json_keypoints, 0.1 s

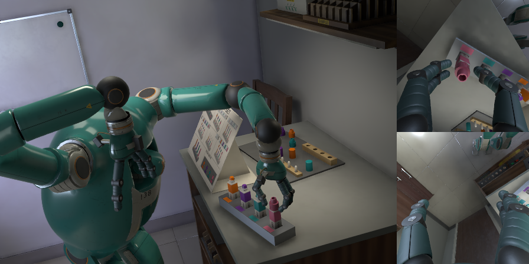R 307 -314 346, 0 0 -100, 0 100 0, 126, tips 0 -75 146, 12 74 147, -12 74 147. L 541 24 115, -1 -1 -100, -98 21 1, 42, tips 0 29 145, 12 -28 147, -12 -33 147. Base. Camera 861 -1082 832, -40 84 -37, 92 37 -14
{"right": {"points": [306.5, -314.5, 466.1, 306.8, -387.3, 345.9, 306.7, -241.2, 346.3], "thumb": [0.0, -74.9, 145.6], "index": [11.5, 73.6, 146.7], "middle": [-11.5, 73.6, 146.7]}, "left": {"points": [542.3, 25.8, 234.7, 510.1, 30.8, 115.1, 571.2, 17.9, 114.4], "thumb": [0.0, 29.0, 145.4], "index": [11.5, -28.5, 146.8], "middle": [-11.5, -32.6, 147.1]}, "base": [0.0, 0.0, 0.000]}

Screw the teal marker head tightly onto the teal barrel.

{"right": {"points": [306.5, -314.8, 466.0, 306.9, -387.5, 345.8, 306.8, -241.4, 346.2]}, "left": {"points": [542.3, 25.5, 235.7, 511.2, 30.3, 116.0, 570.2, 17.9, 115.4], "thumb": [0.0, 28.5, 145.1], "index": [11.5, -28.0, 147.0], "middle": [-11.5, -28.1, 146.8]}, "base": [-0.1, 0.1, 0.000]}
